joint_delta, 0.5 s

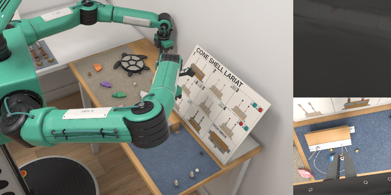R joints 115 40 -118 102 -74 76 -131, 588 -211 144, 0 -1 -100, 11 -99 1, 11. L joints 88 20 -98 48 -86 82 -146, 792 216 31, 1 0 -100, 10 -99 0, 32. Torso joints 552. Base. Camera 147 -953 1025, 31 65 -70, 91 -42 1

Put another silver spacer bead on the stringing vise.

R490500497501491491502489 B500500500
